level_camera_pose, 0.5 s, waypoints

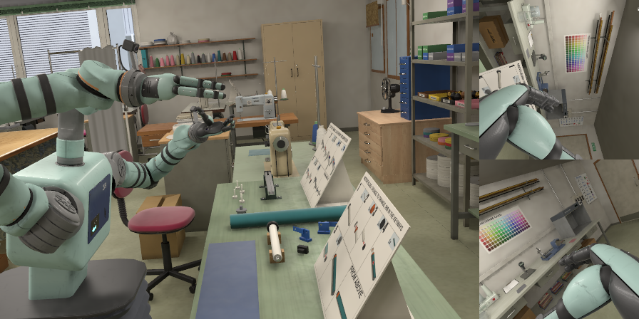R -58 58 866, 90 22 37, 39 -3 -92, 81, tips 13 -10 103, 18 89 104, 3 90 105. L -83 165 1400, 5 -61 -79, -93 -31 18, 81, tips 13 10 103, 18 -89 104, 3 -90 105. Base. Camera 599, -2 21 98, 100 8 0
R486515467590522537539497408081t500500500i500500500m500500500 L479541600505439421407469518081t500500500i500500500m500500500 B500500500

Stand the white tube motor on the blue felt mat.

L500539619555418520460496592081
